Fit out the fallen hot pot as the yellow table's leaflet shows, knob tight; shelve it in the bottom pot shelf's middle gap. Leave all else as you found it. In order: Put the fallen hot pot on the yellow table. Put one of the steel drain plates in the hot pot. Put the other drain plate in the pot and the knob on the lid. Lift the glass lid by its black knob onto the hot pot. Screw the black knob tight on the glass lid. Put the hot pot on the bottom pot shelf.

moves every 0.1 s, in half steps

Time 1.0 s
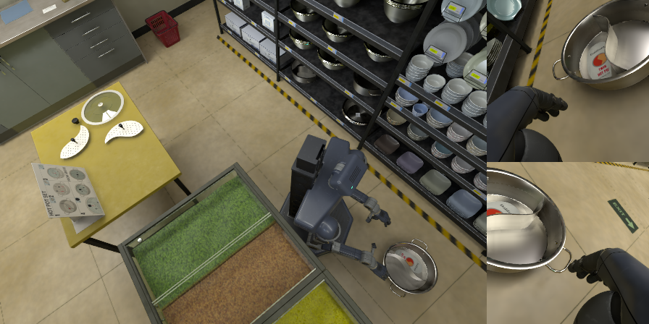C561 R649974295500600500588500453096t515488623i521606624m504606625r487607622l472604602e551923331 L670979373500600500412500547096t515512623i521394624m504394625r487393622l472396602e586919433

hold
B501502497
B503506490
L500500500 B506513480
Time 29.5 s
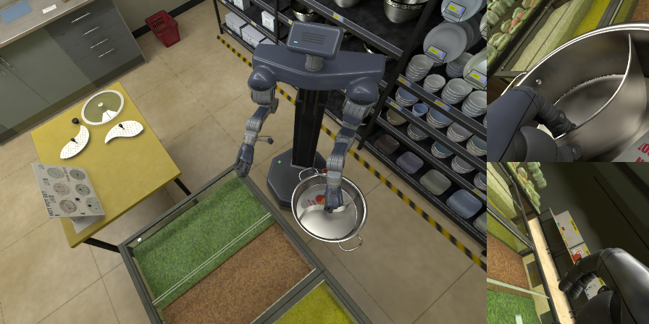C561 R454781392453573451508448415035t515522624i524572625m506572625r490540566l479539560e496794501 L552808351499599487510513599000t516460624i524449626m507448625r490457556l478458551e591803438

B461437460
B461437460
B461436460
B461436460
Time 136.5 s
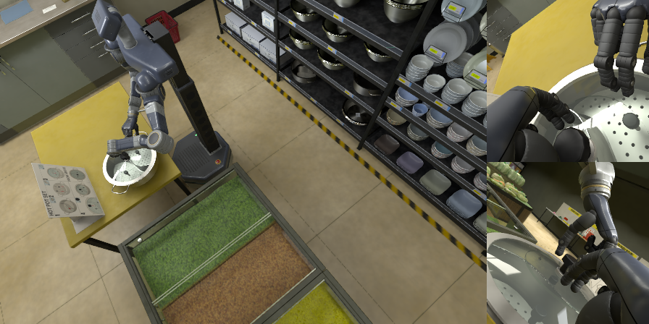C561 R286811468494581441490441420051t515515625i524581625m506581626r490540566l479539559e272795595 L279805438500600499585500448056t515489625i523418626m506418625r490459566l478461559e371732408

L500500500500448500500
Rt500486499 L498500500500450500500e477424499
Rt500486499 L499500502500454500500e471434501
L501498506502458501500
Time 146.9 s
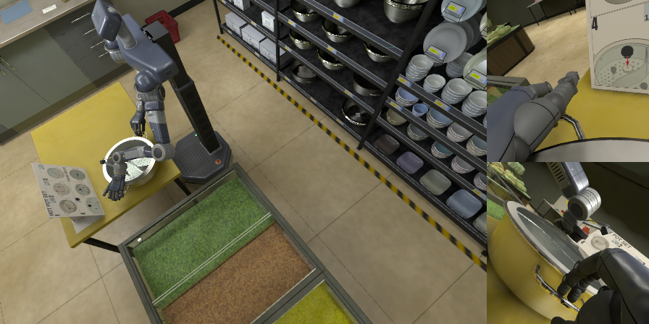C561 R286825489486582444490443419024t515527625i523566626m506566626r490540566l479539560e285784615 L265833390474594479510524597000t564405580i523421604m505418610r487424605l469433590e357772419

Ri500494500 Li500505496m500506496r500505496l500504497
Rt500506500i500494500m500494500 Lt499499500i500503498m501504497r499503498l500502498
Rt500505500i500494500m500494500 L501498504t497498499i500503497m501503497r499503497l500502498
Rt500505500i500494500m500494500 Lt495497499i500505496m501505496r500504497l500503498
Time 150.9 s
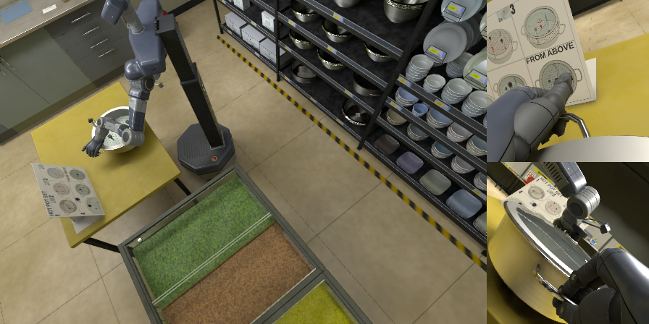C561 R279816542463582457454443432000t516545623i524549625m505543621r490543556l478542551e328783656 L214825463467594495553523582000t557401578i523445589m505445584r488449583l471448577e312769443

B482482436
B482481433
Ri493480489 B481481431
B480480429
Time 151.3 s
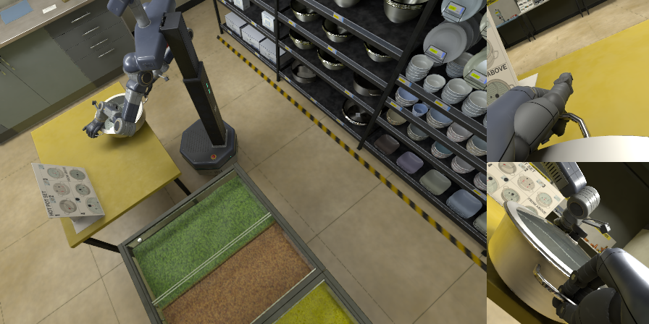C561 R283816565454582466441443443000t516545623i524549625m505543621r490543556l478542551e355783667 L204825502467594502569523569000t557401578i523445589m505445584r488449583l471448577e296769461

B480479427
Rt505538476 B480479425
B479479423
B478478421
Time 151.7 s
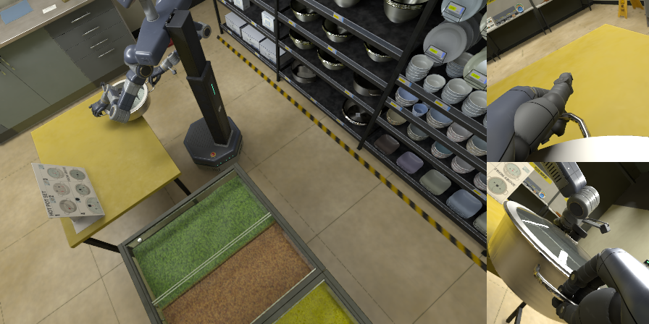C561 R294816590448582477429443458000t516545623i524549625m505543621r490543556l478542551e387783672 L202825546468594509583523551000t557401578i523445589m505445584r488449583l471448577e283769485

B478478419
B477477418
B477477418
B477477417
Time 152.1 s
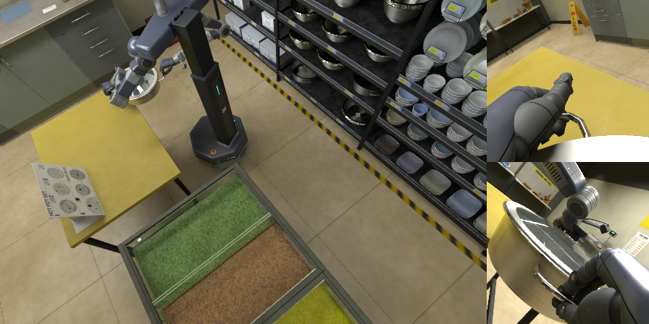C561 R310816610444582489422443475000t516545623i524549625m505543621r490543556l478542551e422783668 L210825587471594516592523531000t557401578i523445589m505445584r488449583l471448577e275769514

B477477415
B476476414
B476476414
B476476414
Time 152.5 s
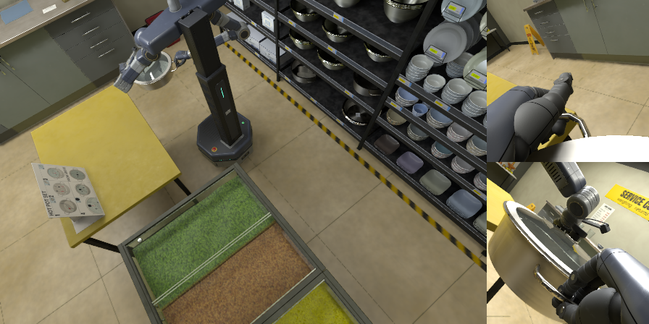C561 R336816630443582506418443499000t516545623i524549625m505543621r490543556l478542551e457783656 L235825638477594524597523503000t557401578i523445589m505445584r488449583l471448577e275769545

B476476413
B476476413
B476476413
B476476414
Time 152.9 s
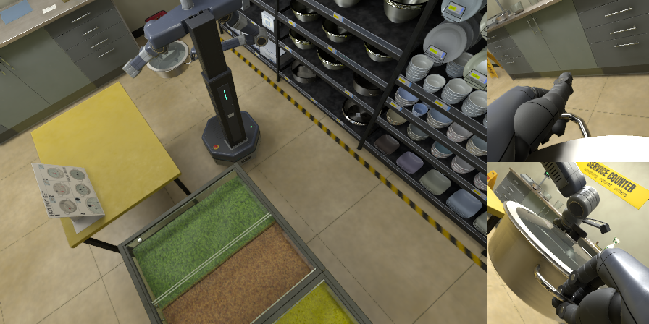C561 R361816640446582519420443518000t516545623i524549625m505543621r490543556l478542551e488783634 L264825672483594529595523480000t557401578i523445589m505445584r488449583l471448577e283769575

B476476414
Ri493480489 B476477415
B477477415
B477477416
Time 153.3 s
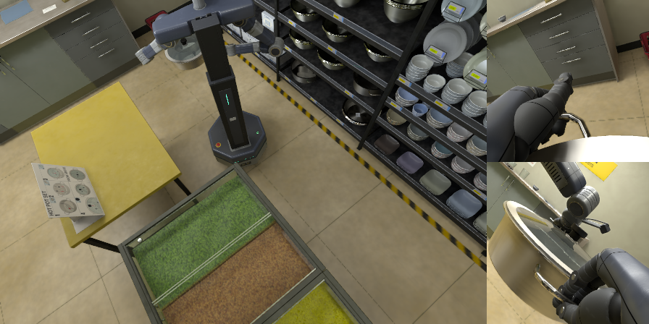C561 R395816645454582534429443541000t516545623i524549625m505543621r490543556l478542551e512783605 L311825703492594532585523453000t557401578i523445589m505445584r488449583l471448577e298769602

B477477417
B477477418
B478477419
Rt505537477 B478478421
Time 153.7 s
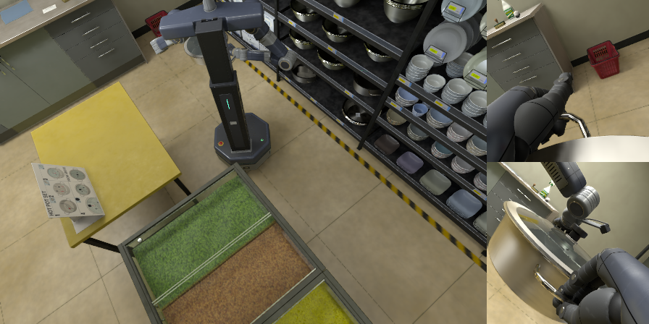C561 R423816640464582544441443557000t516545623i523549625m505543621r490543556l478542551e527783573 L357825718501594533571523433000t557401578i523445589m505445584r488449583l471448577e319769624

B479479423
B479479425
B480479427
B480480428
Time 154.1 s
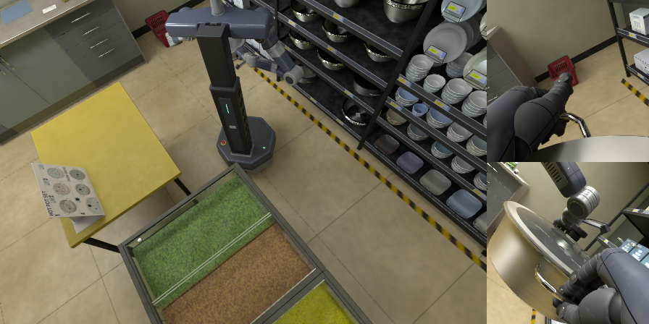C561 R447816630475582551456443569000t516545623i523549625m505543621r490543556l478542551e533783540 L400825721508594532554523419000t557401578i523445589m505445584r488449583l471448577e343769638

B481481430
B482481433
B483482436
B483483438
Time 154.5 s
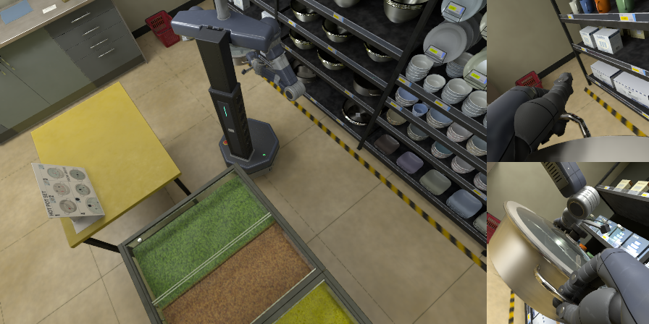C561 R466816617486582555471443577000t516545623i523549625m505543621r490543556l478542551e532783511 L439825715514594530536523410000t557401578i523445589m505445584r488449583l471448577e366769646

B484483440
B485484443
B486485446
B486485450
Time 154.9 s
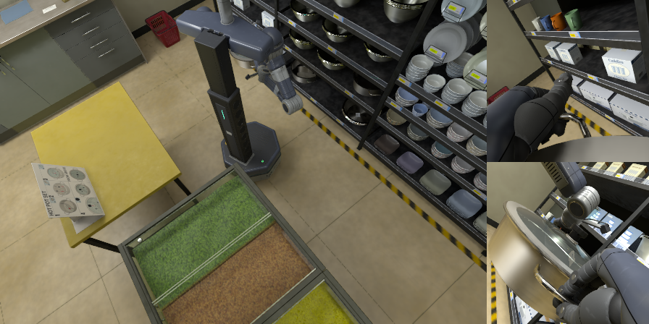C561 R479816605495582557483443580000t516545623i523549625m505543621r490543556l478542551e526783487 L467825706519594527522523405000t557401578i523445589m505445584r488449583l471448577e387769649

B487486453
B488487455
B489488458
B490489462
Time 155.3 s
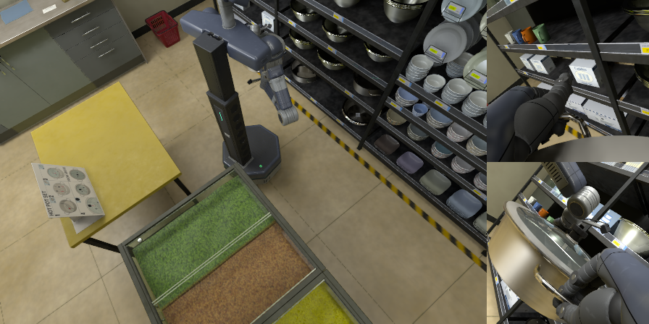C561 R488816592503582557494443582000t516545623i523549625m505543621r490543556l478542551e519783469 L490825693523594524509523403000t557401578i523445589m505445584r488449583l471448577e403769648

B491490466
B492491469
Ri493479488 B493492473
B494493476
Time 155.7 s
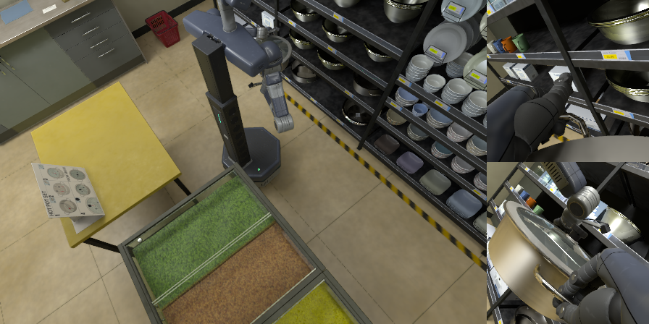C561 R494816582508582557502443582000t516545623i524549625m505543621r490543556l478542551e512783457 L505825683525594522499523403000t557401578i523445589m505445584r488449583l471448577e415769647

B495494479
Ri493480489 B495496483
B496497487
B498497491
